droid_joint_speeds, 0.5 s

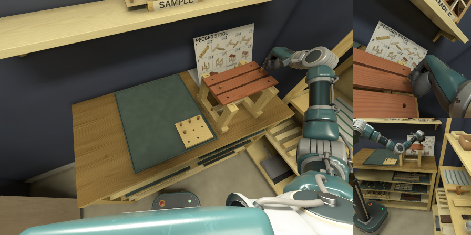R joints 31 46 3 70 64 -58 -24, 652 -468 1125, 32 12 -94, 94 8 33, 0, tips 22 44 80, 17 49 125, 6 44 74, -10 40 66, -22 39 60. Torso joints 879. Base. Head -4 59. Camera 119 -9 1585, 51 -3 -86, -7 -100 0

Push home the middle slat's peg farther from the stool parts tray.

[-0.01, 0.00, 0.00, -0.01, 0.01, 0.01, -0.02, 1.00, -0.002, 0.000, 0.000, 0.000, 0.000, 0.000, 0.000, 0.000, 0.000, 0.000, 0.000, 0.000, 0.000, 0.000, 0.000, 0.000, 0.000, 0.000, 0.000, 0.00, 0.00]
